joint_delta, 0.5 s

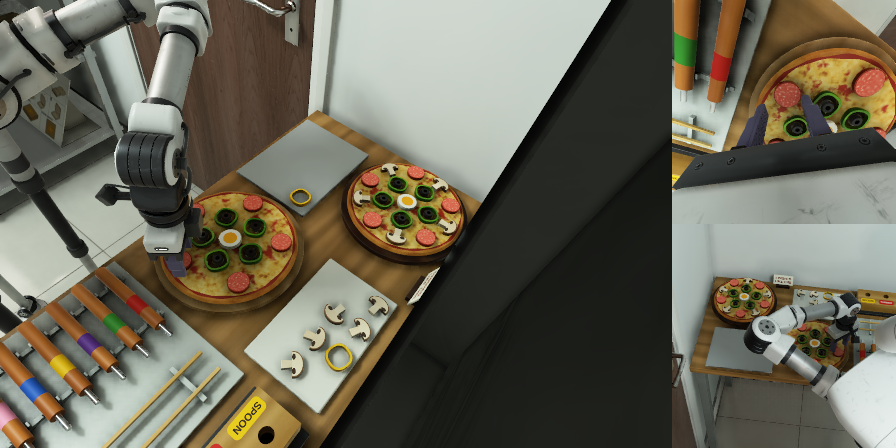R joints -31 109 91 132 76 77 -94, 530 -206 63, 0 1 -100, 8 100 1, 48. Torso joints 564. Base. Camera 669 -612 674, 17 59 -79, 98 -14 11

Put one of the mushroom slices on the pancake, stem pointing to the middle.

R665479543246487538592500 B500500500
